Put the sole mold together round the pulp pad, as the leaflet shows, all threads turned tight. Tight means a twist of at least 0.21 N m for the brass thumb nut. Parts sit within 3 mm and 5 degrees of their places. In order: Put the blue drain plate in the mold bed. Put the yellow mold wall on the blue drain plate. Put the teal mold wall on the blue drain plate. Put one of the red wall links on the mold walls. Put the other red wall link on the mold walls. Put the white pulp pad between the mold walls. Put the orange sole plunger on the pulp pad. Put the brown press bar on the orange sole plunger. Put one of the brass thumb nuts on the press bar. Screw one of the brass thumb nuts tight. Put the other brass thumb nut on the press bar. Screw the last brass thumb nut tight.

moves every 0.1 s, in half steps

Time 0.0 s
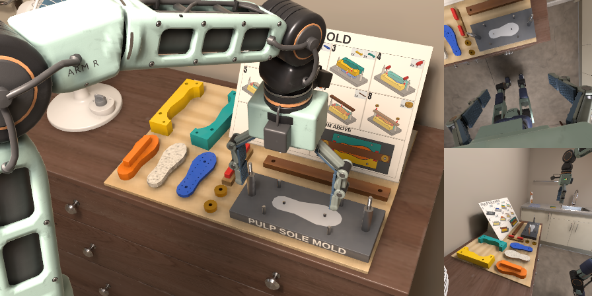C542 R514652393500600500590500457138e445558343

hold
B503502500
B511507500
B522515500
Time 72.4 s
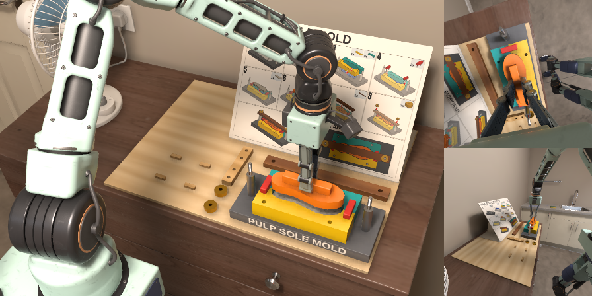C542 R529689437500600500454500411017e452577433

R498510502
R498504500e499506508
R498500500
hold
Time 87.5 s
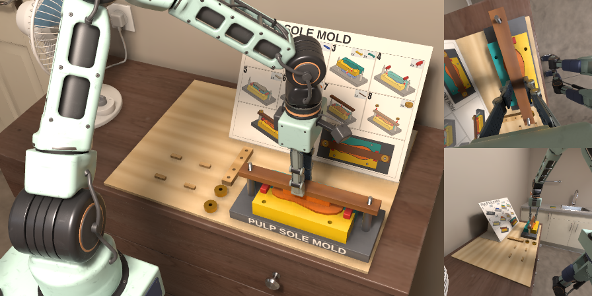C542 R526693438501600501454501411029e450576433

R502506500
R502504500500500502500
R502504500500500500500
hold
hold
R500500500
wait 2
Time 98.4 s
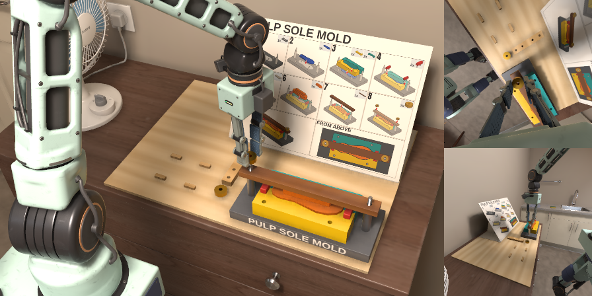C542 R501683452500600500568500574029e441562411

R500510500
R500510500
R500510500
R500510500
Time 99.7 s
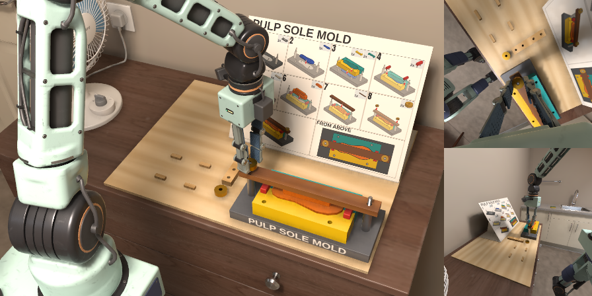C542 R501687452500600500568500574029e443564413

hold
hold
R500500502500524500500
R500500502500550500500
R500500502500576500500
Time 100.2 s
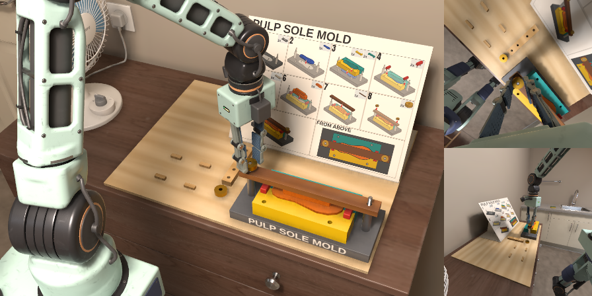C542 R501687452500600500584500554029e442564414

R500500502500598500500
R500500502500606500500
R500500502500608502500e480510526
R500500502500610502500
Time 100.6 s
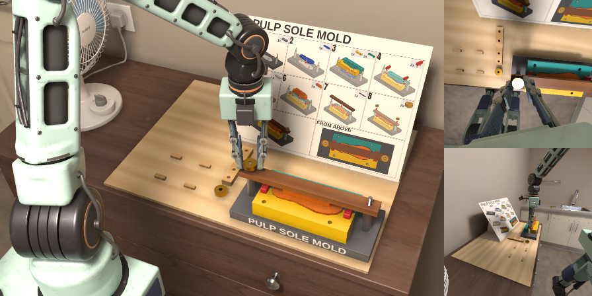C542 R501687452500600501598500479029e439565418

R500500502498610500500
R500500502498612500500
R502500502500610500500
R502500502500610500500e476516535
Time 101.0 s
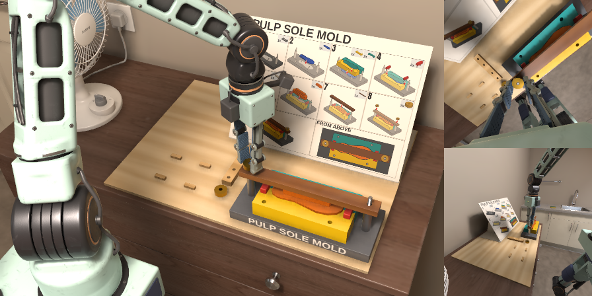C542 R501687452500600500551500414029e435567423

R502500502500610500500
R502500502500610500500
R502500502500608500500e470526540
R502500502498610500500
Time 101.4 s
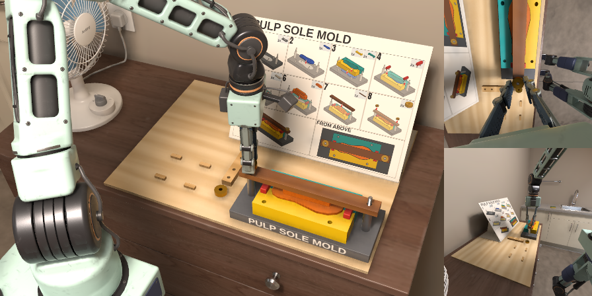C542 R501688452499600501481501402029e429572431

R502500502498608498500
R502500500498610498500
R502500500500610500500
R502500500500610500500e474544547
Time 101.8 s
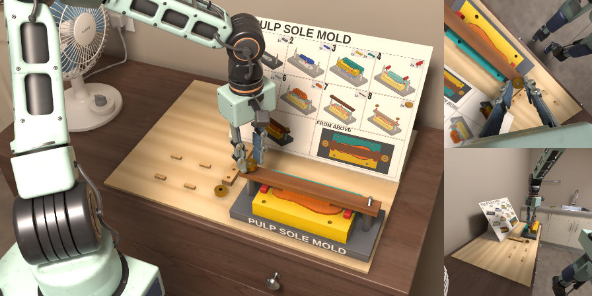C542 R501688452500600501416500446029e423578439

R502500500498608500500
R502500502498608500500
R502500502498606500500
R502500502498588500500
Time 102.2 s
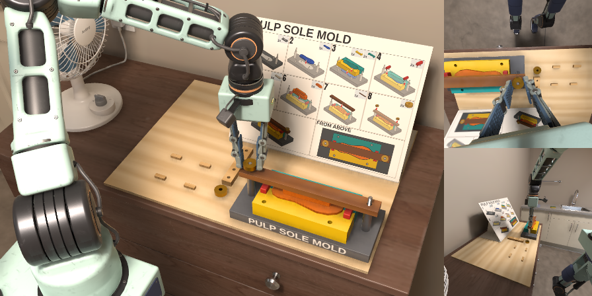C542 R501688452500600500405500531029e418588448

R502500502500562500500e490530524
R502500500500534500500
R502500502500512500500
hold
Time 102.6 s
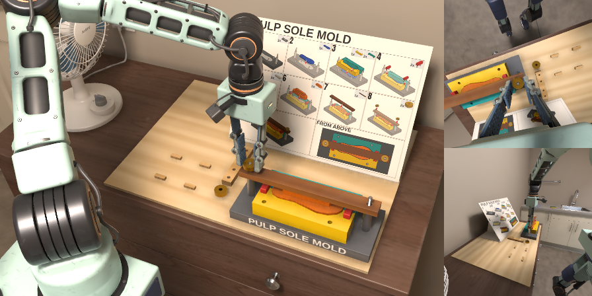C542 R501688452500600500414500552029e417592452

hold
R500500500500500500500
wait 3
R500500500500476500512
R502500500500452500500
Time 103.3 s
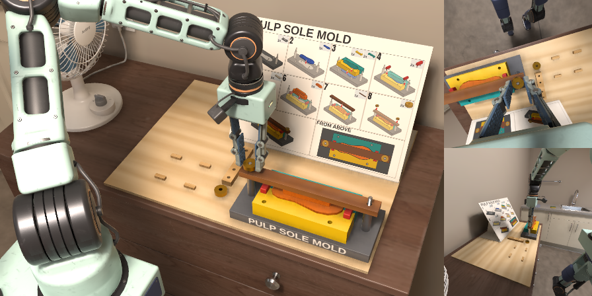C542 R501688452500600500409500541035e417591451

R502500500502426500500
R500500500502406500500e515462469
R500500498500398500500
R500500500500396498500
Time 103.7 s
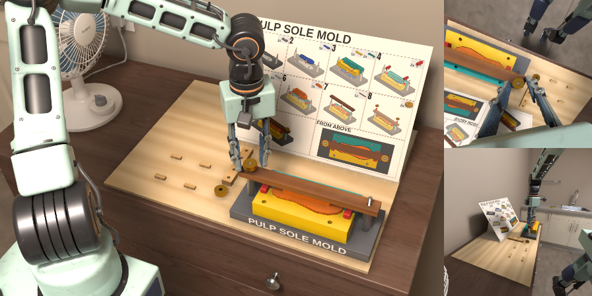C542 R501688452500600500401500483041e420584445

R500500500500396500500
R498500498500396500500e522464462
R500500500502396500500
R500500500502394500500
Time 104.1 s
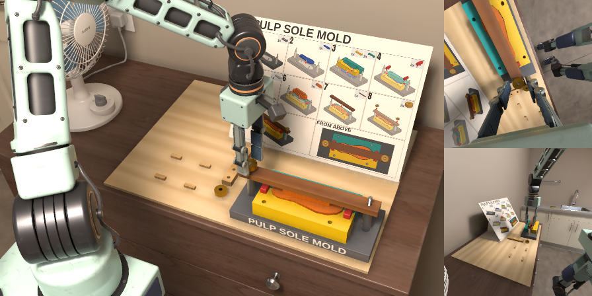C542 R501688452500600501450500413041e425575436

R500498500500394500500
R500500500500398500500e523478468
R500500502500396500500
R500500500500396500500
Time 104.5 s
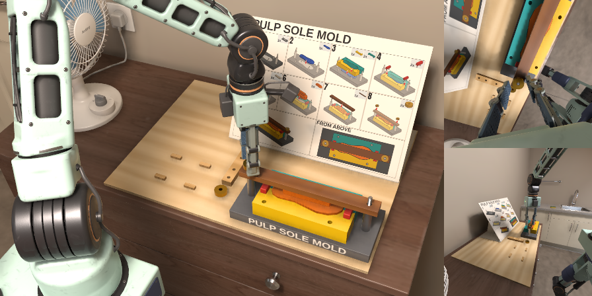C542 R501688452500600500525500403041e431570428

R500498500502396500500
R500500500502396500500e522484472
R500500500502396500500
R498500500500396500500
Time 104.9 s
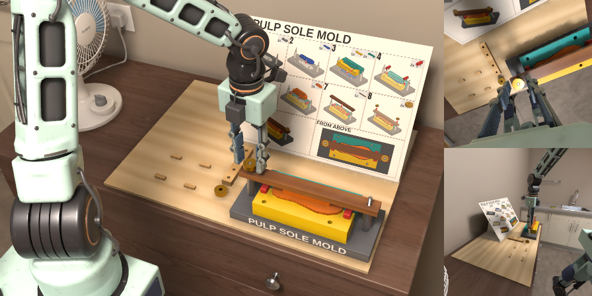C542 R501688452500600500586501450041e437566421

R500500500500398500500
R500500500500398500500
R500500500502396500500e513494482
R500500500502396500500
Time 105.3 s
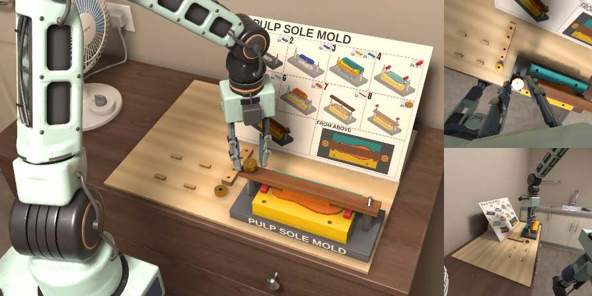C542 R501688452500600500599500515041e441565417

R498500500500396500500
R500500500500394500500
R500500500502396500500
R500500498502396500500
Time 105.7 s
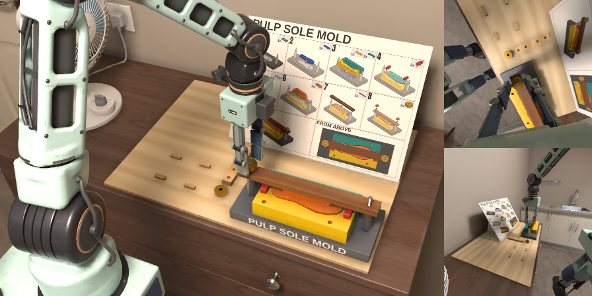C542 R501688452500600500552500586041e444564413

R500500498500398500500
R500500500500396500500
R500500500502396500500e507498491
R500500500502400500500
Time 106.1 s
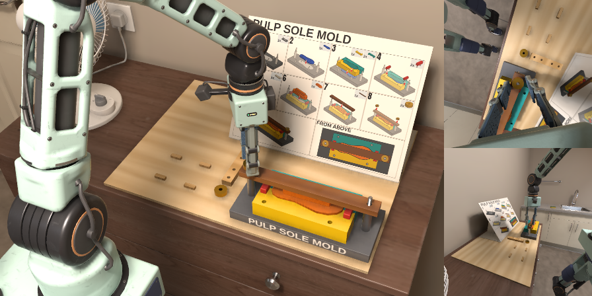C542 R501688452500600500477500597041e446563410

R500500500500426500500
R500500500500452500500
R500500500500466500500e522496474
R500500498500478500500
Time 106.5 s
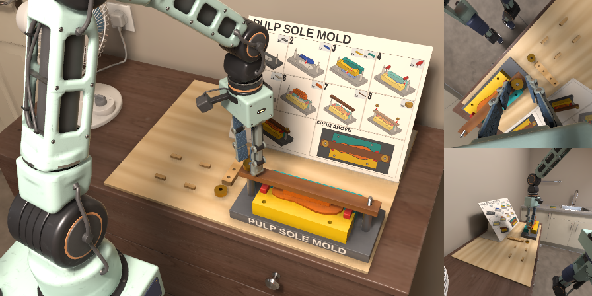C542 R501688452500600500444500583041e449563407

Re513498483
R498500502
hold
R500500500500500500478
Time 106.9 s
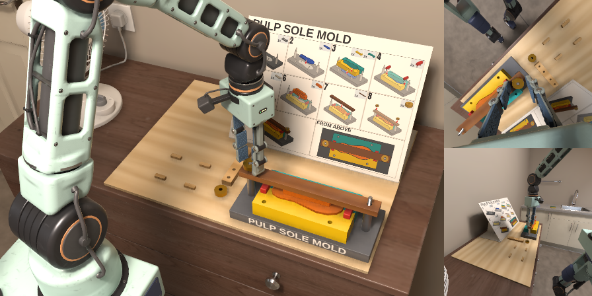C542 R501688452500600500443500582041e451563405

R500500500500516500500
R500500500500538500500
R500500500500564500500
R500500500500588500500
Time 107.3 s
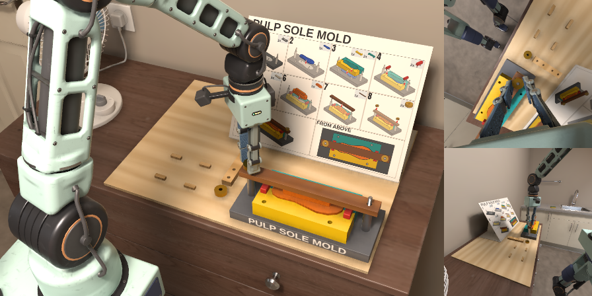C542 R501688452500600500467500594028e450563406

R500500500500600500500
R500500500500604500500
R500500500498604500500
R498500500498604500500
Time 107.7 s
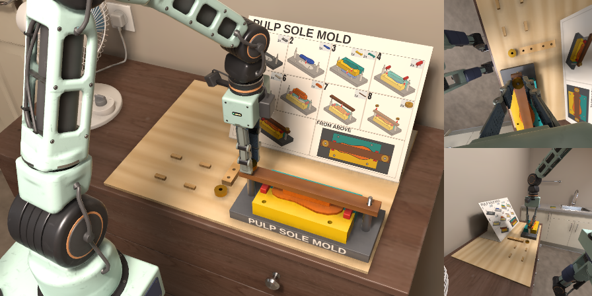C542 R501688452500600500550500587027e448563408

R498500500498604500500
R498500500498604500500
R498500500498604500500e485502517
R500500500500606500500
